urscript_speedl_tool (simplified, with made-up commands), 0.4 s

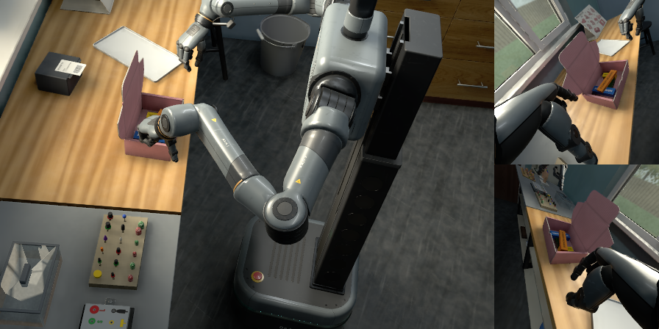R -49 1221 1522, 3 99 -11, -75 -5 -66, 13, tips 17 25 123, 25 64 124, 6 44 74, -13 40 66. L -110 1143 1072, 6 100 6, 74 0 -68, 71, tips 17 13 122, 29 -105 124, 6 -44 75, -13 -40 67. Base. Camera 2095, 8 74 67, 99 -11 0

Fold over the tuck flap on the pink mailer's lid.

right: speedl(in_tool([0.031, 0.174, 0.027, -0.02, 0.06, -0.91]), a=5)
right: rq_move(219)
right: set_thumb([0.000, -0.003, 0.001])
right: set_index([0.001, 0.008, 0.001])
right: set_middle([0.000, 0.000, 0.000])
right: set_ring([0.000, 0.000, 0.004])
left: speedl(in_tool([0.159, -0.147, -0.121, -0.03, 0.00, 0.22]), a=5)
left: rq_move(68)
left: set_thumb([0.000, 0.000, 0.000])
left: set_index([0.000, 0.000, 0.000])
left: set_middle([0.000, 0.000, 0.000])
left: set_ring([0.000, 0.000, 0.000])
set_base([0.000, 0.000, 0.000])
